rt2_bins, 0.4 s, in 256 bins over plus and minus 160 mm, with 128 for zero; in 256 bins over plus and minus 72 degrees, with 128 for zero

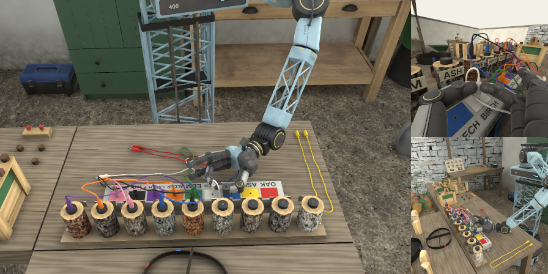R 749 -82 888, 48 -87 -8, -88 -48 0, 4, tips 0 -16 159, 30 91 177, 0 11 162, -30 92 178. Camera 1418 -291 1751, -70 19 -69, 28 96 -1

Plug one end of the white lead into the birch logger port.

0 129 125 123 128 128 128 255 128 128 128 128 130 128 128 128 128 128 130 128
